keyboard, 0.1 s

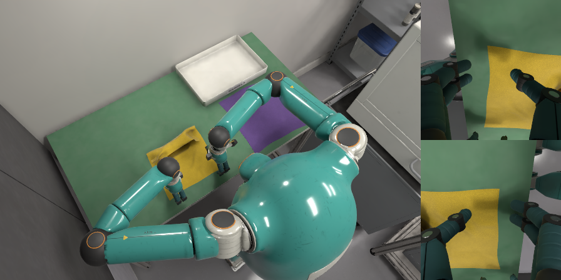R 50 1150 474, 0 100 1, 55 1 -83, 57, tips 0 -38 146, 12 36 147, -12 36 146. L -109 1148 358, 0 100 0, -56 0 83, 57, tips 0 38 146, 12 -36 147, -12 -36 147. Base. Camera 1201, 2 89 45, 100 -2 0

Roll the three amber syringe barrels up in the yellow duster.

B 1 0 0.0
